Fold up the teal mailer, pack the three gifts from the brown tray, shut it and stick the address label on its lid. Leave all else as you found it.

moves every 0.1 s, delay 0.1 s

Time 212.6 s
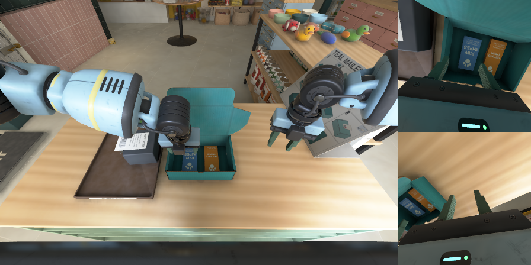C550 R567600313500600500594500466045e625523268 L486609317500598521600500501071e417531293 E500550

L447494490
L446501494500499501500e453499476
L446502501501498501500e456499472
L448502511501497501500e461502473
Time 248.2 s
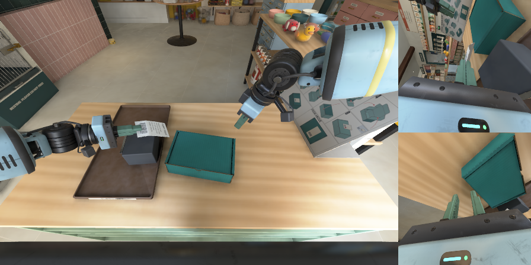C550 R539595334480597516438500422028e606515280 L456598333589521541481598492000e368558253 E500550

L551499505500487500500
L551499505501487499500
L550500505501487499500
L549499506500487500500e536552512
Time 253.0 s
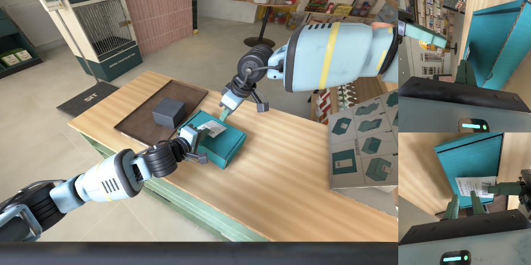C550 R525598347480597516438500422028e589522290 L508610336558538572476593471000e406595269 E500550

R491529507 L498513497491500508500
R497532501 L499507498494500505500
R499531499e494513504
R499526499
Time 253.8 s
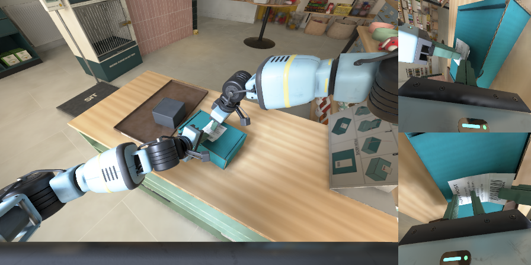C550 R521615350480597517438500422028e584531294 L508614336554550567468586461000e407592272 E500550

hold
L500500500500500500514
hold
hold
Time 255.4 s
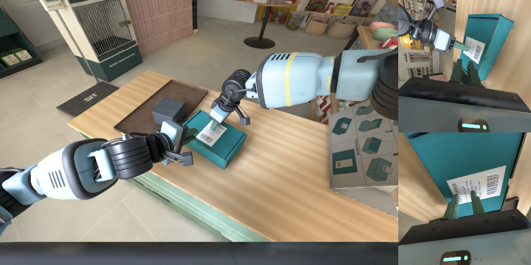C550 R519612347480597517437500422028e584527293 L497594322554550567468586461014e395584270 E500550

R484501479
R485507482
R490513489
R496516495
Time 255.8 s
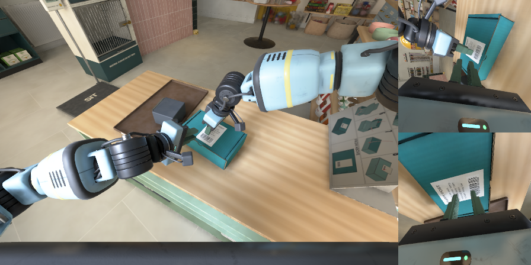C550 R514612340480597517437500422028e582525293 L498594323554550567468586461014e395584270 E500550

R500511499
hold
R500505500
hold
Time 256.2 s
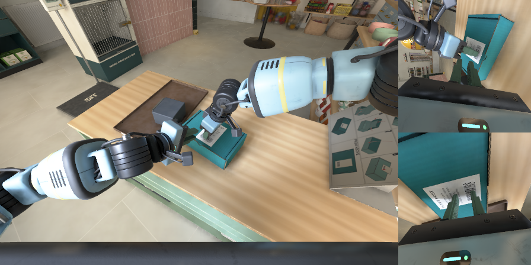C550 R513616339480597517437501422028e581527294 L498595323554550567468586461014e395584271 E500550

hold
hold
hold
L499500502
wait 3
R503482499499500501500e506488496 L497499502500500500536e500500499
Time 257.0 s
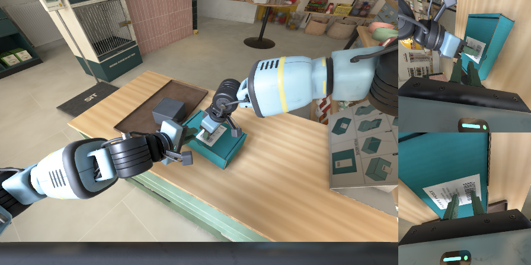C550 R513616339480597517437501423028e581527294 L497594323554550567468586461014e395584270 E500550

R508462499499502501500e514476492 L494497503e494493499
R521455497501506503500e528472486 L493496503e492491500
R534464493501510505500e540476481 L494496502e493493499
R544471493501513506500e546481477 L495496503
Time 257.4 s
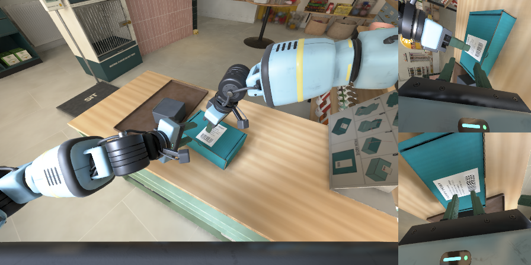C550 R517603338479596518434500425028e587519290 L495593324554550567469587461050e393582270 E500550

R546475493501514506500e550491474 L494495504
R547479492500514506500e552502472 L493497503
R547478492501514506500e549504469 L494497503
R548477492501514506500e548507465 L494496503
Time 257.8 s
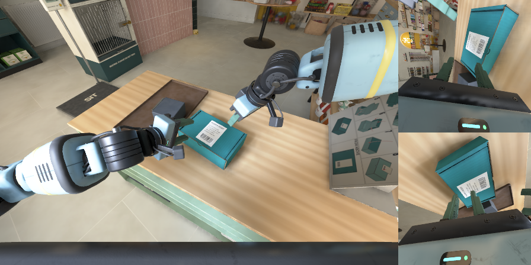C550 R536592335474594524420494440028e609514279 L492592325554550567469586461050e390579269 E500550

R548478492501514506500e544509463 L493496503
R547478493501515506500e540512462 L493496503
R547478493501514506500e537517461 L493496503
R548479492500514505500 L494496503
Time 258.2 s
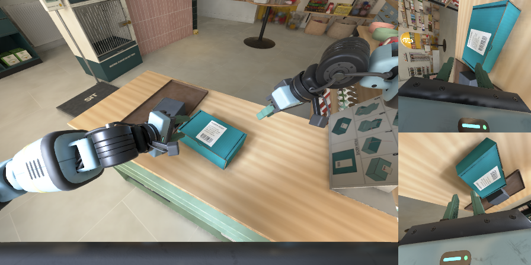C550 R557582331472590532410487459028e628518262 L490590326554550567469587461050e388577269 E500550

R548479492501514505500 L494496503
R548480493501514506500e524521462 L493497503
R550482494501514506500e520520463 L493497503
R551485495501514505500 L495497503
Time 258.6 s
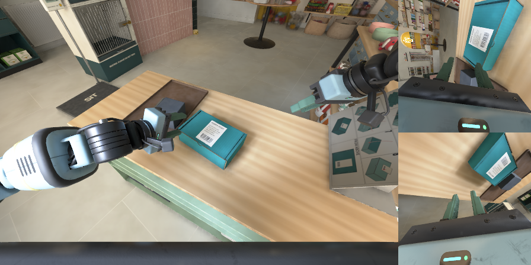C550 R578572327471587540405479478028e641526245 L487588328554550568469587461050e386575268 E500550

R550485496501513505500 L495497503
R551487496501513506500 L496498502
R552487496501513506500 L497498501
R553487496501513505500 L498499501
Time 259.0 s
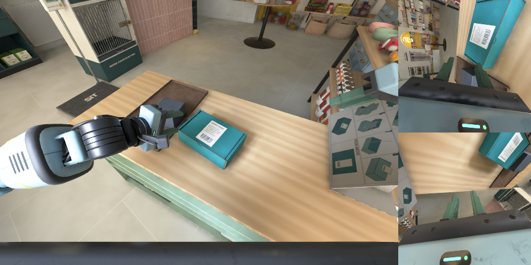C550 R600566325473584547404471497028e647533230 L485587329554550567469587461050e384574267 E500550

R552487496501513505500 L498499501
R551487496501513505500 L498499501
R552487495501513505500 L498499501
R552488495501513505500 L498499501
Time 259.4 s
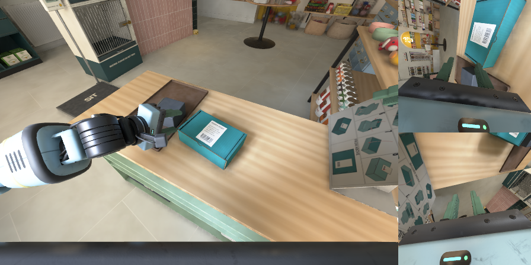C550 R623560323476581554409463515028e648539221 L484586329554550568469587461050e383573267 E500550

R553490495501513505500 L498499501
R553494493501512504500 L498499501
R553498491501510504500 L498499501
R552502490501508503500 L498499501
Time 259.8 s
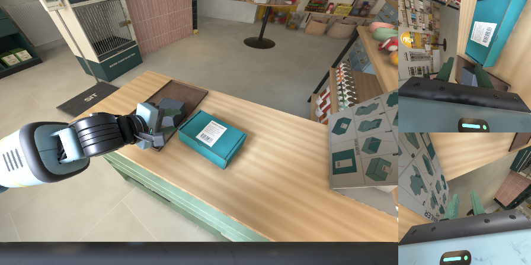C550 R646556320480578559416455531028e649541216 L483586330554550567469587461050e383573266 E500550

R551506488500507502500 L498499502
R547508488500505502500 L498498502
R541507490501504502500 L498498501
R531505493500504501500 L498499501
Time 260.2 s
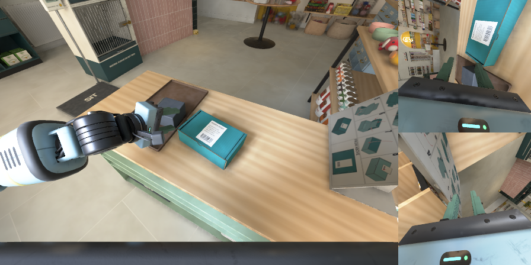C550 R668558315483577561422451539028e649542215 L482585330554550568469587461050e382572266 E500550

R520504495500503500500 L498499501
R509502498
L499500500
hold
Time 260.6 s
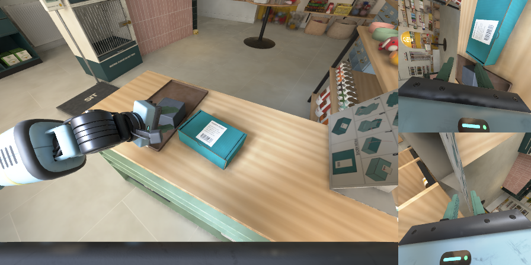C550 R678560312484576562424450542028e649542215 L481585331554550568469587461050e381571266 E500550

hold
R500500500
hold
L500500499
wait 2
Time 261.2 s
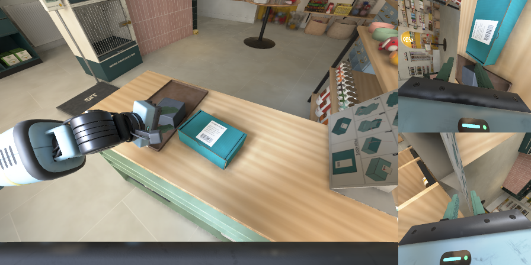C550 R678560312484577562424450542028e649542215 L481585330554550568469587461050e381571266 E500550

hold
R497512502500500500512 L501500500
R494525503
R491530505
R490527506
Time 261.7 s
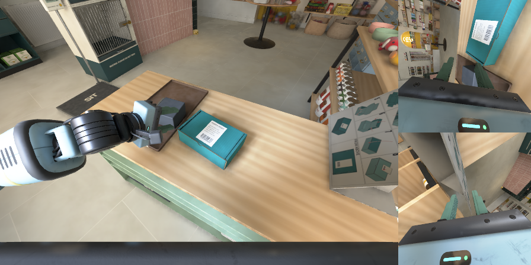C550 R677565313484577562424450542041e649543214 L481585330554550568469587461050e382571266 E500550

R490523506
R491518505
R494510502
R498503500
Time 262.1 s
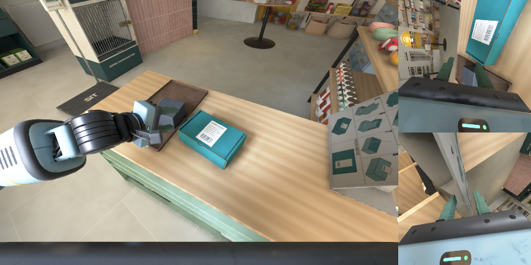C550 R672576315484577562424450542040e649544212 L481585330554550568469587461050e381571266 E500550

hold
hold
R500500500500499500460
hold
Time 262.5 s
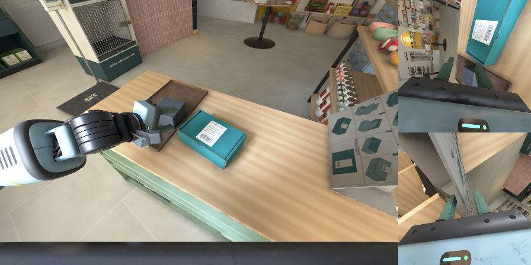C550 R672576315484577562424450542040e649544212 L481585330554550568469587461050e381571266 E500550

hold
hold
hold
R501500500500500500500
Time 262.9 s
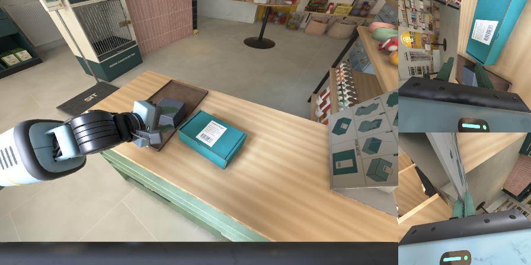C550 R672576315484577562424450541003e649544212 L481585330554550568469587461050e382571266 E500550

hold
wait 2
R493490498500495500500
R486481495500489500500
R481482494501485500500
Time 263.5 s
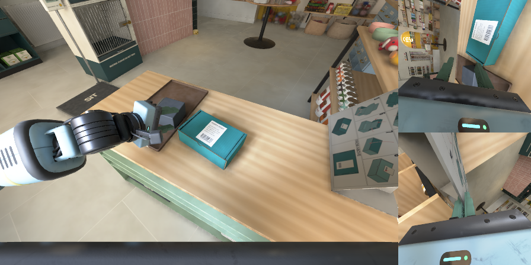C550 R671575315482577561423451540003e649544212 L481585330554550568469587461050e381571266 E500550

R479490493502483500500
R478496493501483500500
R478498493500483501500
R477499493500482501500
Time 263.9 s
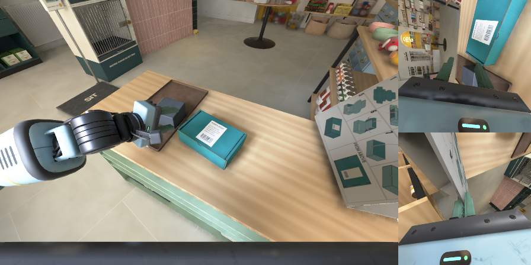C550 R662570312468577555415451519003e649543213 L481585330554550568469587461050e381571266 E500550

R477499493501482500500
R477499493501483500500
R476499493500483500500
R475499493500482501500
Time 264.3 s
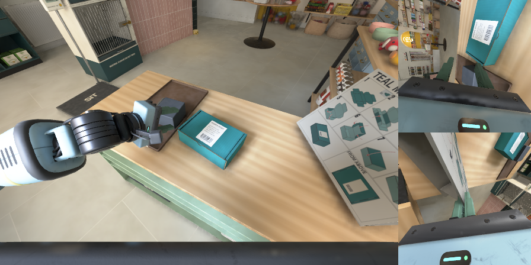C550 R652570309454577544413451496003e649542215 L481585330554550568469587461050e381571266 E500550

R475499494501482501500
R475499494501483501500
R474499493500483500500
R474500494500483500500
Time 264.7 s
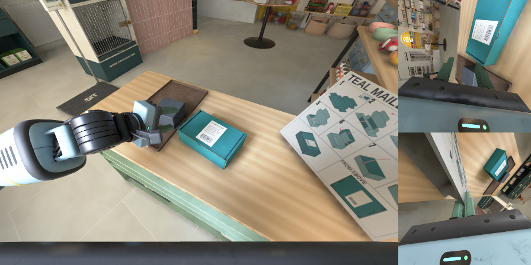C550 R641570306443577531418450472003e649541218 L481585330554550568469587461050e381571266 E500550

R474500494500482501500
R474499494500482501500
R473499494500482500500
R472499493500483500500
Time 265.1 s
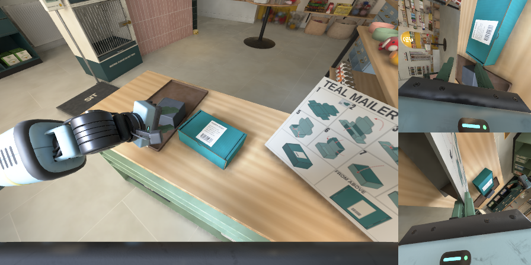C550 R629570304437577514428450451003e648540222 L481585330554550568469587461050e381571266 E500550

R471499493500483501500e498493511 Le500500500
R471500494500483501500
R471500494500482501500
R470504493499482501500
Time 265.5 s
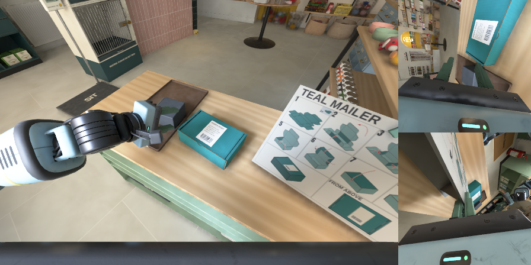C550 R617570301436577498444451434003e648538227 L481585330554550568469587461050e381571266 E500550

R471506493499483500500
R475507494500485500500
R481506495500489501500
R490503497499494501500
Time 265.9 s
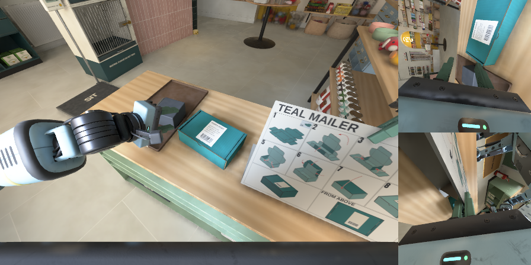C550 R605573298439577481462451421003e646536233 L481585330554550568469587461050e382571266 E500550

R497500499
hold
hold
hold
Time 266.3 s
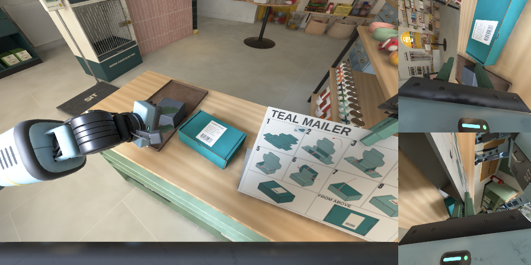C550 R602574298440577477467450420003e646536234 L481585330554550568469587461050e381571266 E500550

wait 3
R498501501
R497504502
R496506502
R497506501
hold
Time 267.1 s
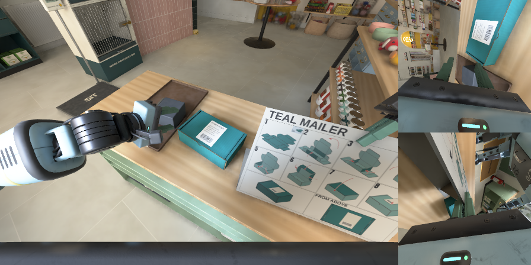C550 R601576298440577477467450420003e646536235 L481585330554550568469587461050e381571266 E500550

hold
R500502500500500500527 L500500500
hold
hold
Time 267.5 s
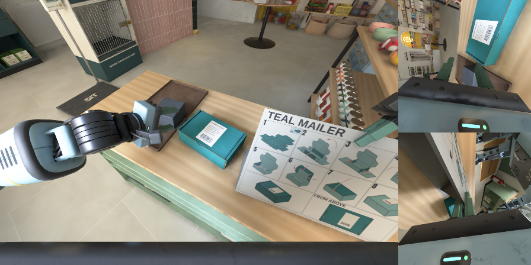C550 R601576299440577477467450420008e646536235 L481585330554550568469587461050e382571266 E500550

hold
hold
hold
R500497501
R503484508
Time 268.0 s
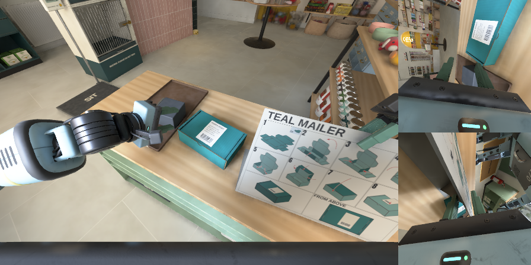C550 R601577299440576477467450420030e646536235 L481585330554550568469587461050e381571266 E500550

R506470516
R508463520e492484517
R510463519500502500500e492483516
R515465514500507500500e495487508
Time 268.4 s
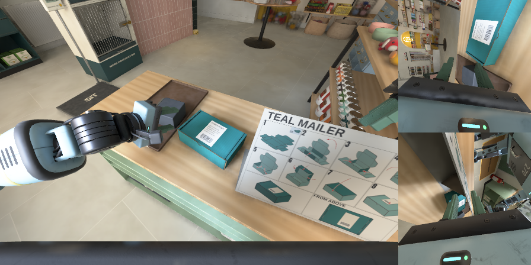C550 R604564305440576478467450420030e644533241 L481585331554550568469587461050e381572266 E500550

R521468509500512500500
R525471505500516500500
R524475503500516500500
R515486502500510500500
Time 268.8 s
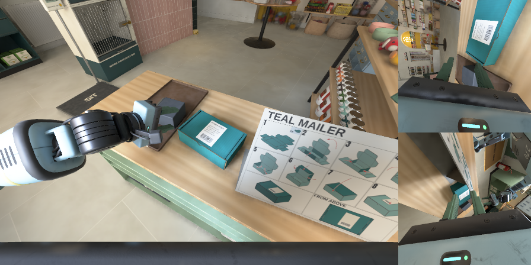C550 R614549309436576491450450429030e643528240 L481584330554550568469587461050e381571266 E500550

R505496501500504500500
hold
hold
hold
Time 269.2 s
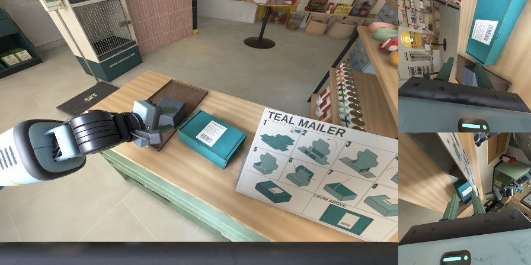C550 R616548309436576494448450431030e643528240 L481585330554550568469587461050e381571266 E500550

R500500500
hold
hold
hold
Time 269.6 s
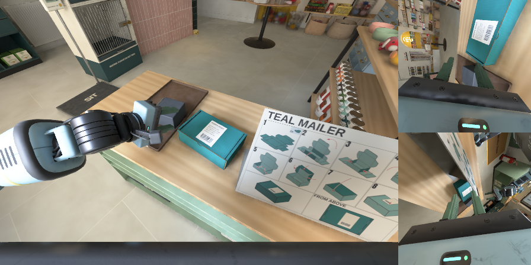C550 R616548309436576493448450431030e643528240 L481585330554550568469587461050e381571266 E500550

hold
hold
hold
hold
